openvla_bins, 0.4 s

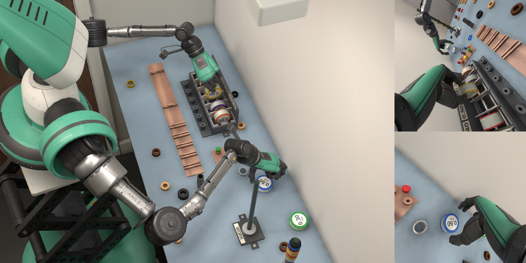R 222 145 1734, 4 69 72, 95 -25 18, 74, tips 14 2 124, 24 91 125, 6 91 126, -10 40 66, -22 39 59. L 52 -159 1883, 38 46 80, -31 -76 58, 11, tips 14 -27 124, 15 -61 125, 7 -45 62, -10 -43 56, -22 -42 51. Base. Camera 1540, 0 -60 -80

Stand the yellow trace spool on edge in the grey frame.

129 130 131 127 129 129 199 128 128 128 128 128 128 128 128 128 128 128 128 128 128 128 129 129 131 130 128 129 0 128 128 128 128 128 128 128 128 128 128 128 128 128 128 128 128 128 128
